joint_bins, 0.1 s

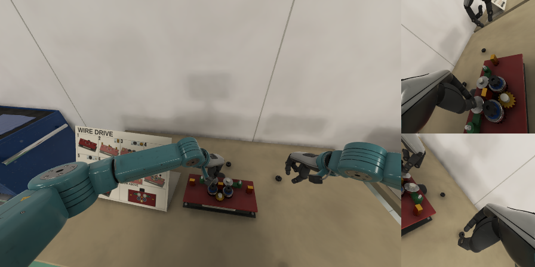R joints 49 89 -60 129 50 -53 54, 408 -370 163, 0 0 -100, 100 0 0, 9, tips 15 30 125, 16 64 126, 6 43 74. L joints 73 8 -86 83 54 -54 26, 477 -102 109, 0 0 -100, -58 81 0, 0, tips 15 -39 125, 17 -50 125, 6 -44 68. Torso joints 379. Base. Camera 130 -9 599, 79 -9 -61, -11 -99 0

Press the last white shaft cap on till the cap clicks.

128 128 128 128 128 128 128 23 128 128 128 128 128 128 128 128 128 128 128 128 128 128 128 128 0 128 127 127 128 129 128 128 128 128 128 128 128 128
